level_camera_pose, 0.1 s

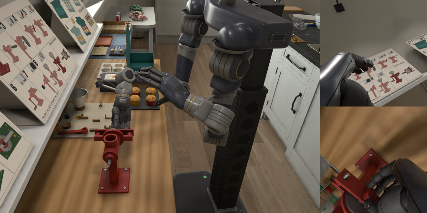R -155 615 796, 5 5 -100, -15 99 4, 15, tips 15 32 124, 22 64 126, 4 60 126, -12 55 122, -28 57 109. L -23 400 730, -79 40 47, 37 92 -15, 96, tips 15 12 123, 21 -106 124, 4 -106 125, -13 -107 122, -28 -104 102. Base. Camera 781, 1 54 84, 100 -2 0
R461654449505505400485599504015t500500500i500500500m500500500r500500500l500500500 L494600433421540547537592485096t500500500i500500500m500500500r500500500l500500500 B500500500

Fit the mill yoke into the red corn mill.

R461654448505505400485599504000t502523492i498481493m501491496
